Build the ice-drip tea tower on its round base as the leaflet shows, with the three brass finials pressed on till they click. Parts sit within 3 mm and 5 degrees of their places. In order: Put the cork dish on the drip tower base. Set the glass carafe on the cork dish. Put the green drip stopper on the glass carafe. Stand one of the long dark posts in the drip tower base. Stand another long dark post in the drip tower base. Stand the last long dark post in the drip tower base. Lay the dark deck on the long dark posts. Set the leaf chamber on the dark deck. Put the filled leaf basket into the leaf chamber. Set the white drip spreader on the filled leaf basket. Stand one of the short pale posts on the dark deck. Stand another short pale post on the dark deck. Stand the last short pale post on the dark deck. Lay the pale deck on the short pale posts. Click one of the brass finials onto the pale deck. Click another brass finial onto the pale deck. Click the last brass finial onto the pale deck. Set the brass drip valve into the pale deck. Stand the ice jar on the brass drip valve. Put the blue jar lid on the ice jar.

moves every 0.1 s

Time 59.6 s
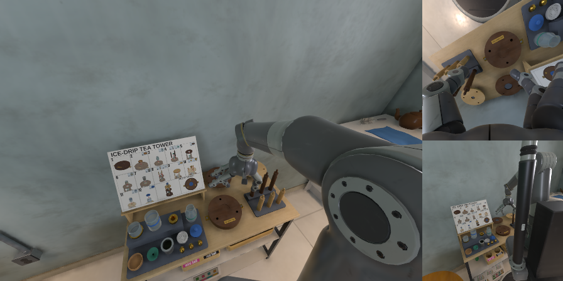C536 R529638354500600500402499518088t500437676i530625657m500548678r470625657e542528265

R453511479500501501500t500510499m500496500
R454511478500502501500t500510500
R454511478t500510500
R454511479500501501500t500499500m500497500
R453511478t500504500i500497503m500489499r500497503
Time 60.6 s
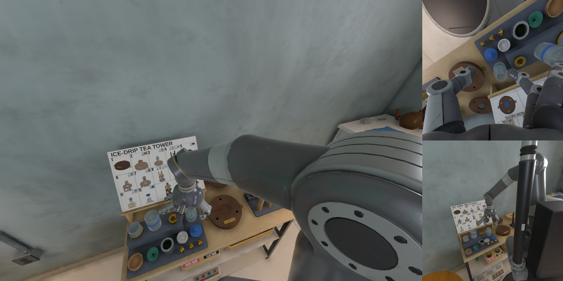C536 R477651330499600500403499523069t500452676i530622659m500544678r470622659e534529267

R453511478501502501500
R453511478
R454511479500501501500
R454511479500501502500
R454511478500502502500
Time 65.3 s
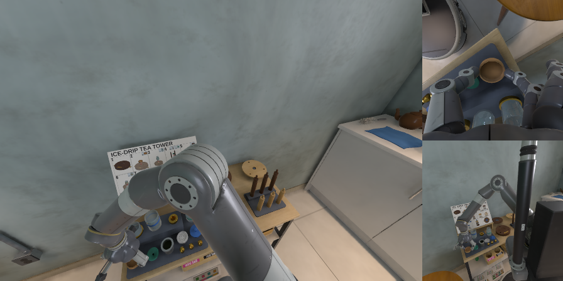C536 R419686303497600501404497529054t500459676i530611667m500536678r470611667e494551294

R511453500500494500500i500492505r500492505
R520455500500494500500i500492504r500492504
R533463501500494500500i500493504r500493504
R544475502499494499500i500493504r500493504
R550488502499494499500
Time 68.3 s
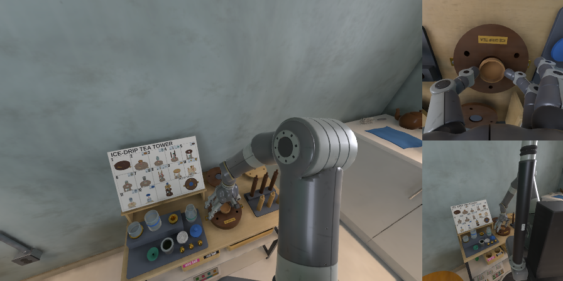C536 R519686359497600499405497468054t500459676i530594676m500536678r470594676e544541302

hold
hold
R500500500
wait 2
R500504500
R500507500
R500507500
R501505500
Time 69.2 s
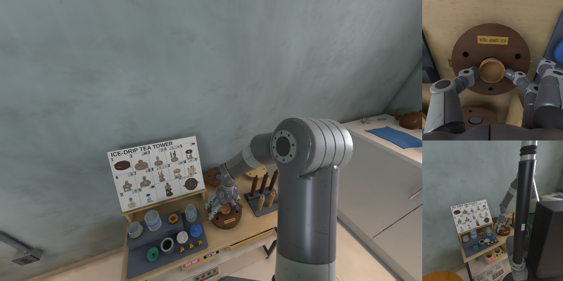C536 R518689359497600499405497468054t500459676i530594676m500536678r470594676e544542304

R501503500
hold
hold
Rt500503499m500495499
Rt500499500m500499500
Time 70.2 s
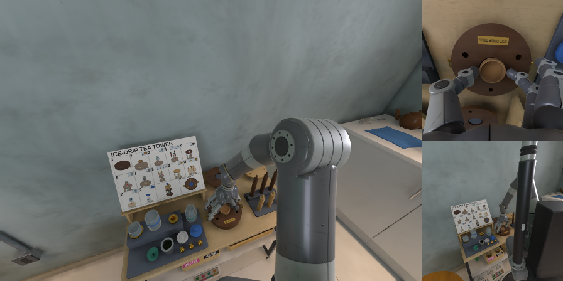C536 R519689360498600499405498468062t500458675i530599674m500543678r470599674e544542304

Rt500489501i500520488r500520488
Rt500490501i500516489r500516489
Rt500491500i500512490r500512490
R500497500t500493500i500509493r500509493
R500489500
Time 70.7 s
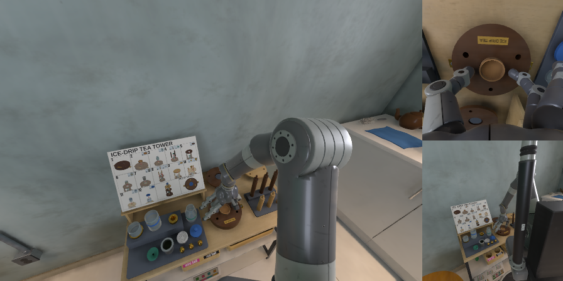C536 R519688359498600499405497468075t500447676i530623658m500546678r470623658e544542303

R496475499t500502500i500503498r500503498
R491462498t500505500i500501499
R482458496
R471461494t500504500
R461468493i500503497
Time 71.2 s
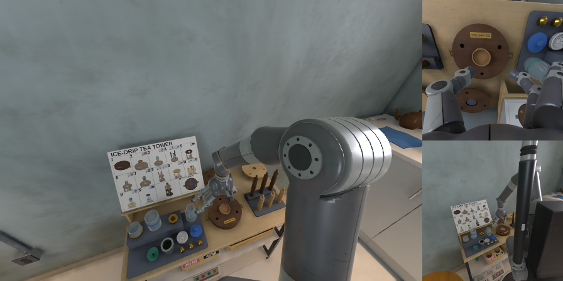C536 R508668357497600500405497468071t500451676i530621660m500546678r470625657e542535290

R454477491
R450486489
R449490490
R451495490i500504496
R455501490
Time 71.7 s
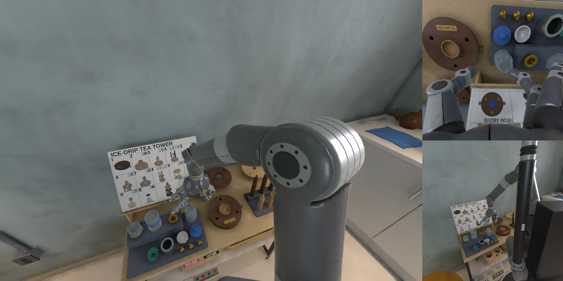C536 R481662352498600499405497468071t500452676i530622659m500546678r470625657e534535289

R466507493
R482512496
R494511499
R500507500
R501503500
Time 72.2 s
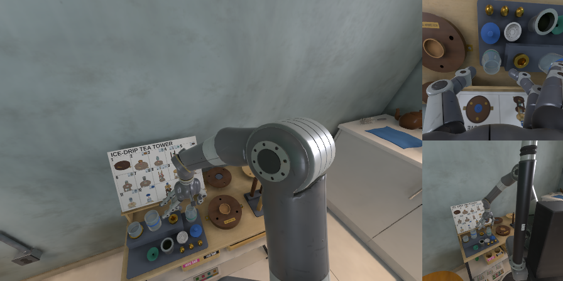C536 R474667350497600499405497468071t500452676i530622659m500546678r470625657e530537294

R500501500500500501500
R500500500
hold
hold
hold
R500504500t500505500i500503497m500495500
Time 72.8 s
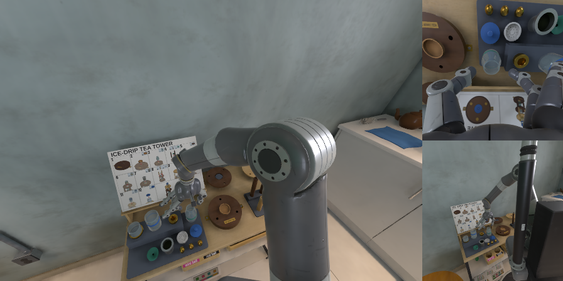C536 R474667350497600499405496468070t500452676i530622660m500546678r470625657e530537294

R500509500
R501513500t500505500m500495500
R501515500t500505500m500495500
R500513500t500501500m500499500
R500509500t500504499i500502498m500494499r500499501
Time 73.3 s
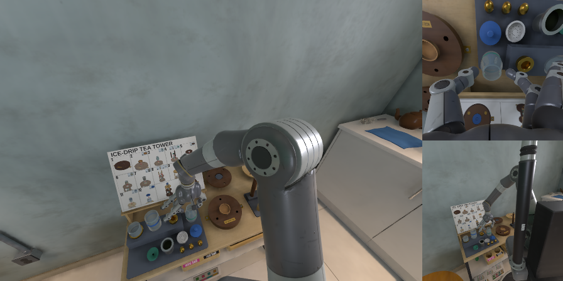C536 R474674350497600499405496468058t500458676i530621660m500539678r470624657e529540298

Rt500503500i500504497m500498500r500500499
R500502500i500503497m500495499r500499500
R500501500i500504496m500500501r500501499
Ri500502498m500501500r500503497
Rr500503497
Rr500505496
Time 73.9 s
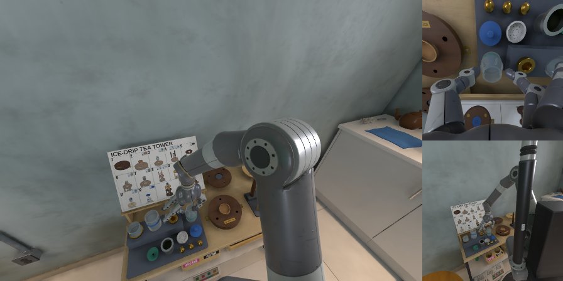C536 R474675350497600499405496468053t500461676i530625657m500537678r470620661e529540299

Rt500504500m500496500r500505496
Rt500505500
Rt500505500m500495500
Rt500505500m500495500
Rt500505500m500496500
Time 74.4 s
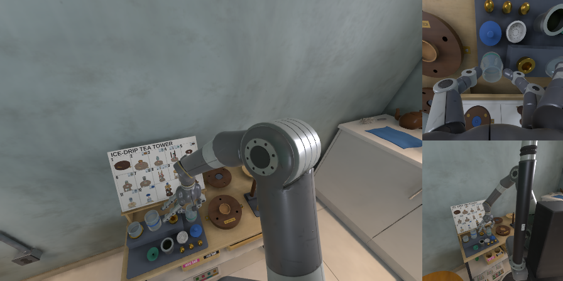C536 R474675350497600499405496468043t500466676i530625657m500532678r470625657e529540299

Rt500505500m500496500
Rt500501500m500499500
Rt500503499i500498502m500494498r500498501
Rt500507498i500493506m500488497r500495505
Rt500509497i500493506m500485496r500493506
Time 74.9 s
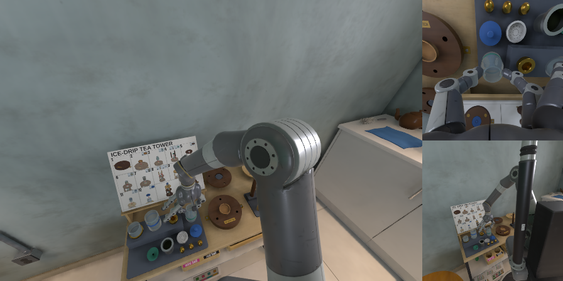C536 R474675350497600499405496468038t500468676i530621660m500529678r470622660e529540299

R500498500i500492506r500492506
R500491500t500510497i500492506m500486496r500492506
R502482500i500492506r500492506
R509472502i500492505r500492505
R517465504i500492505r500492505
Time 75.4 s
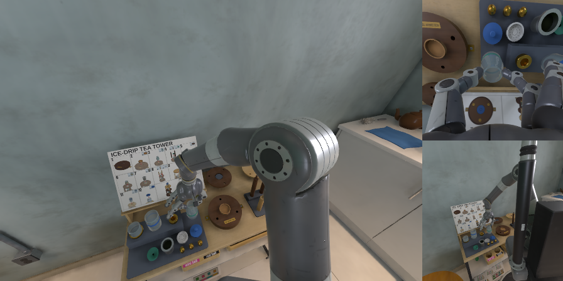C536 R477665351497600499405496468037t500469675i530609669m500529677r470608669e531537294

R530470506i500492505r500492505
R541480509i500492505r500492505
R547490510i500492504r500492504
R550496510
R550498510
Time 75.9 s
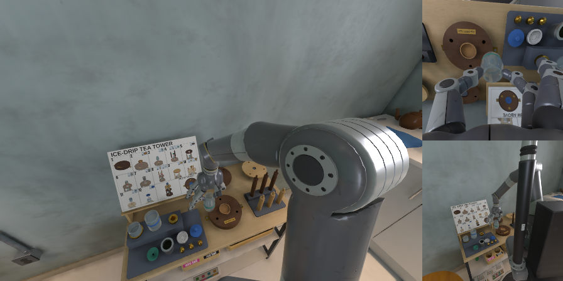C536 R501657356496600499405496468037t500469675i530598675m500529677r470598675e539532284

R548499511i500497501r500497501
R543506509
R535514507
R520516504
R507513502
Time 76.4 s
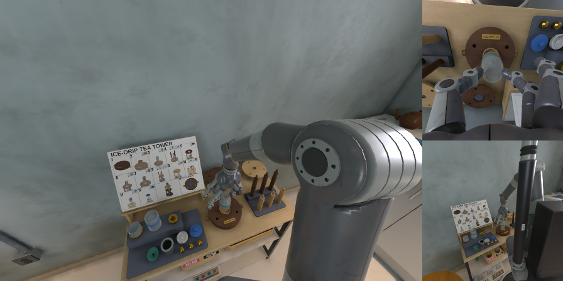C536 R519663359496600498405496468037t500469675i530595676m500529677r470595676e544533285

R501508500
R500504500
hold
R500500500
hold
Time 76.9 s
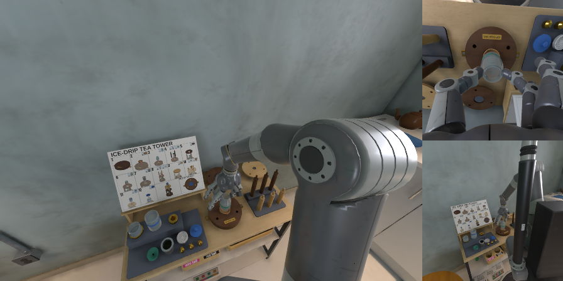C536 R519665360497600499405496468037t500469675i530595676m500529677r470595676e544534287

hold
R500500500
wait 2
R500503499
R499507499
R499508499
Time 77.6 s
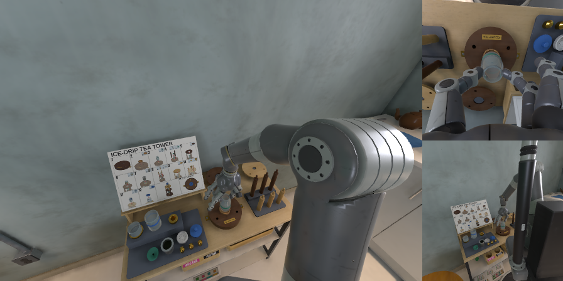C536 R519666359497600499405496468037t500469675i530595676m500529677r470595676e544534288

R500506499
R501506500
R500506500
R500504500
R500502500
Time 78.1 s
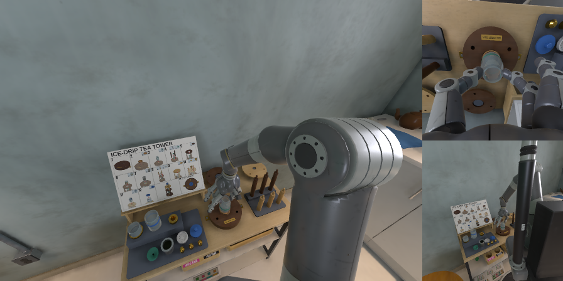C536 R519670359497600499405496468037t500469675i530595676m500529677r470595676e545535290

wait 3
Rt500505499m500493498
Rt500500499m500499500
Rt500498500m500501500
R500500499t500497500m500502500
Rt500497500m500504500
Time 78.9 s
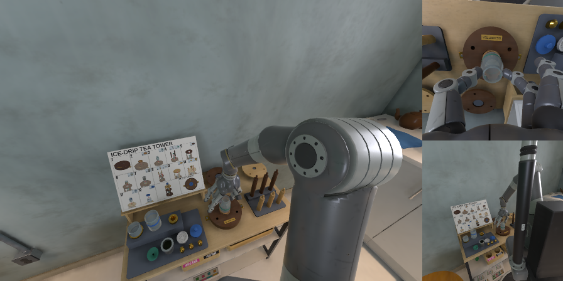C536 R519670359497600499405496468042t500466675i530595676m500531678r470595676e545535290

R500500500t500493500i500508496m500507500r500508496
Ri500517491r500516491
Ri500517490m500505500r500517490
Ri500516489r500516490
Ri500514490r500512491
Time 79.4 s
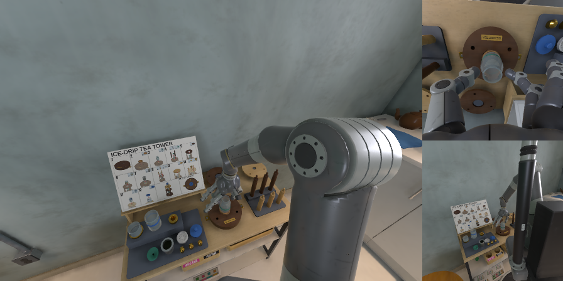C536 R519670359497600499405496468055t500460675i530615664m500538678r470616664e545535290

Rr500510492
R500499500i500506495r500507494
R500493500500499500500
R499485499500497500500i500502498
R493478495501495500500r500501499
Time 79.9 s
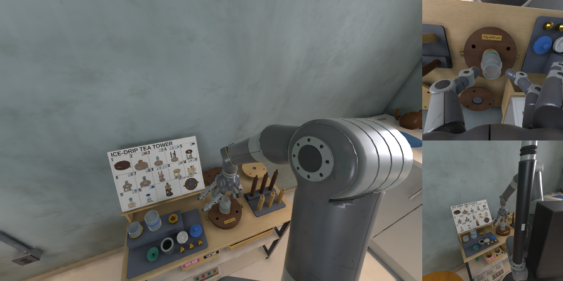C536 R518665359497600499406497465055t500460675i530622660m500538678r470624657e544534288

R484471490501492500500i500504496
R472476483501490501500
R462491477501490501500
R457504474500490500500i500504496
R456509473500490500500i500503497
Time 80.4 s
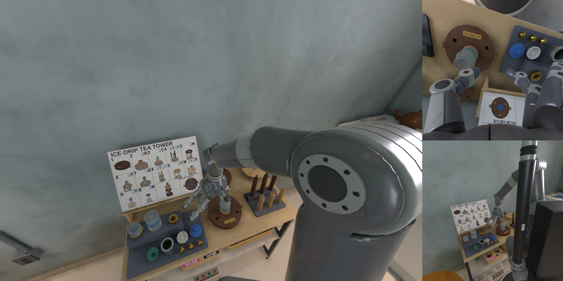C536 R499659348496600501415497448055t500460675i530622660m500538678r470624657e540531278

R457510473501489501500
R457510473501489502500
R456510473501489502500
R456510474501489502500
R457510473501490502500i500503497
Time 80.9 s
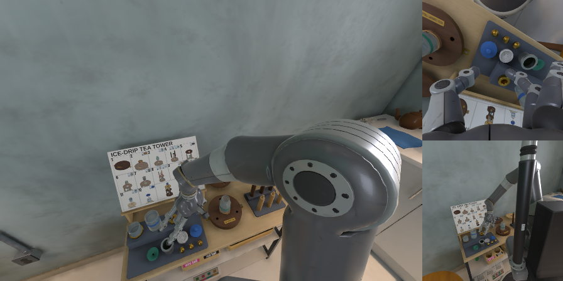C536 R475665333494600502428497431056t500460675i530621660m500538678r470624657e535531280

R457510473501490501500
R457510474501489501500
R456510474501489502500i500503497
R456510474501489502500
R457510473500490502500i500503497
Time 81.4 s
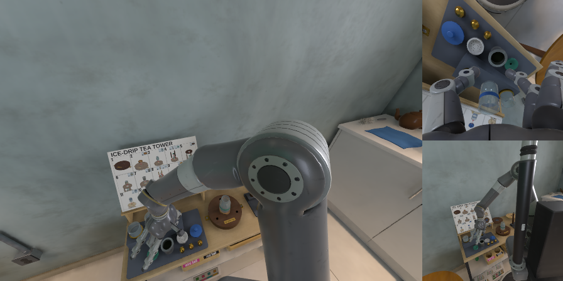C536 R450671318492600502443497418056t500460675i530619662m500538678r470624657e525535287

R459513474500490502500i500503497
R464517478501490502500i500503497
R474518484501492502500i500507494
R488517492500495502500
R497512498500497502500i500507493
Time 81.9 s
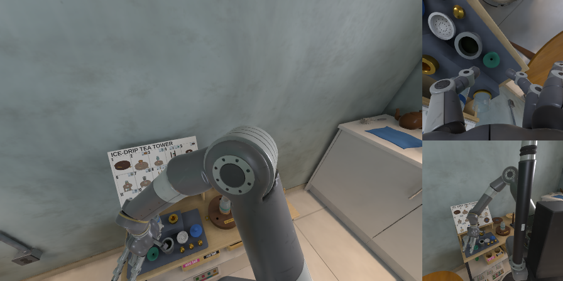C536 R436680309490599501455497411056t500460675i530623658m500539678r470624657e513542294

R500506500i500503497
R500502500
R501501500
Ri500504496
hold
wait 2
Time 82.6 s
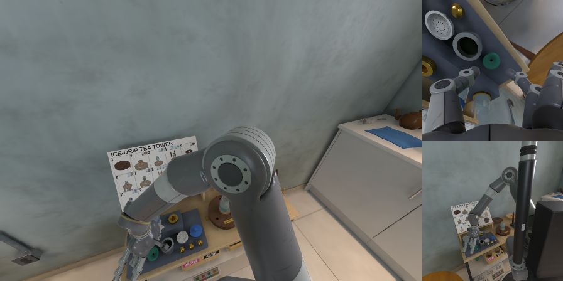C536 R436681309489599502456497410056t500460675i530622659m500539678r470624657e512542294

R500506500
R500513500
R500516500500499500500
R501515500
R501515500
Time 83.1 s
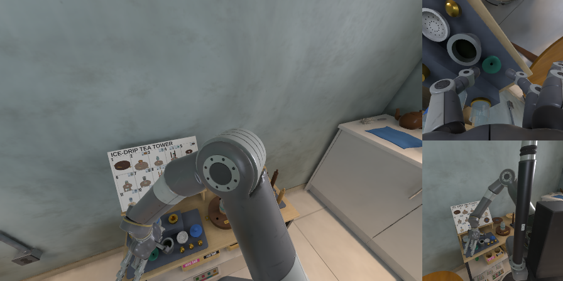C536 R436687309489599501457496410056t500460675i530622659m500539678r470624657e509545297

R501515500
R500513500
R500510499
R500506500
R501503500
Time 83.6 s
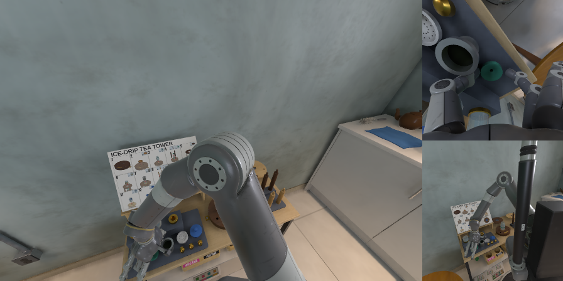C536 R436694309489599501457497410056t500460675i530622659m500539678r470624657e505548299

hold
Rt500499501
hold
hold
R500501500t500505500i500503497m500496500
hold
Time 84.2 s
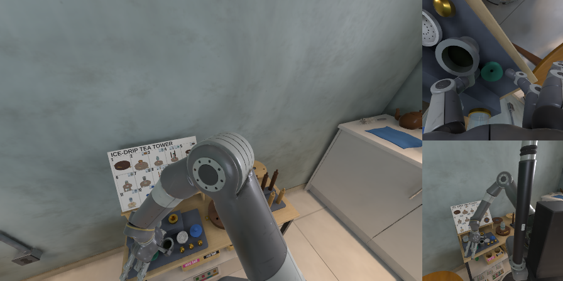C536 R436694309489599502457497410053t500461676i530622660m500537678r470624657e505548299

Rt500505500m500496500
Rt500505500m500496501
Rt500505500m500496501
Rt500505500m500495500
Rt500506500m500494500
Rt500502500m500499500
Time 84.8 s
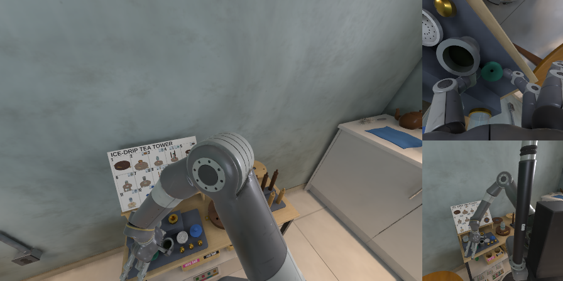C536 R436694309489599502457497410044t500464676i530621660m500531678r470624657e505548299

Rt500504499i500503497m500495499r500499501
Rt500507498i500499500m500491497r500496503
Rt500510497i500495504m500488496r500493506
Ri500494505r500492506
R500496499499501500500i500495504m500489497r500492506
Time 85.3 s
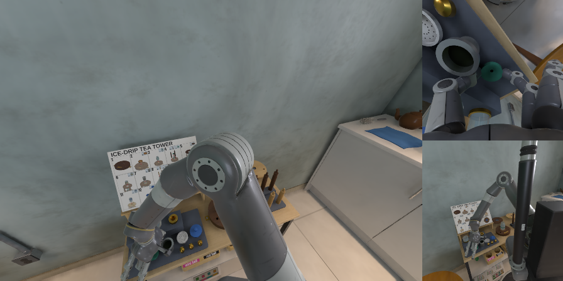C536 R436694309489599502457497410042t500465676i530614666m500530678r470618662e505548299

R500488499499502500500t500509498i500496503m500488497r500492506
R501475501500504500500r500492505
R503463502500507500500i500497502r500492505e519481480
R508457504500509500500r500492505
R515456509500509500500r500493504
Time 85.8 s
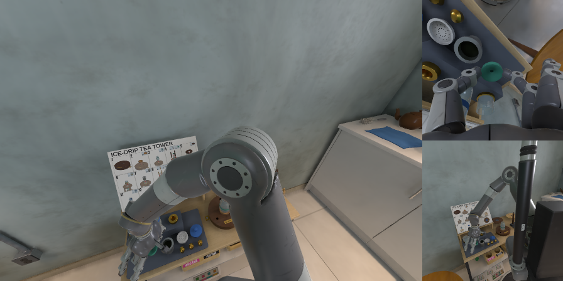C536 R438678310489599503448497415042t500465676i530609670m500530678r470606670e514540291

R525461516500509500500i500499501r500493504
R533470521499510500500i500498501r500493504
R539480524499510499500i500499500r500494503
R542489526500510499500r500495503
R543494527500510499500
